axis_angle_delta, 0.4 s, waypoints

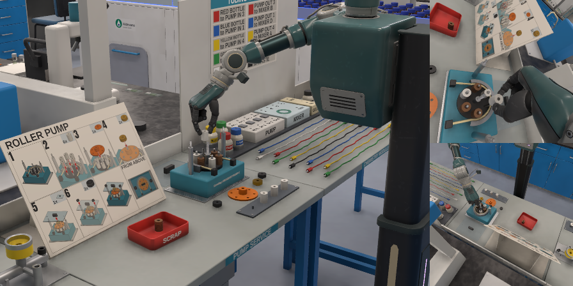R 566 -108 164, -1 0 -100, 51 86 -1, 7, tips 15 31 124, 15 62 125, 7 45 64, -10 43 57, -22 41 52. Base. Camera -528 1342 768, 56 -76 -33, -81 -59 0

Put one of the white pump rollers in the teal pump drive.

position: 0.7 -0.4 -2.1; rotation: -0.72 -0.70 -0.06 0.4; gripper: 0.0; thumb: 0.1 0.7 -0.2; index: 0.1 -0.6 -0.1; middle: 0.0 0.0 -0.1; ring: 0.0 0.1 -0.1; little: 0.0 0.0 0.0
base: 0.0 0.0 0.0
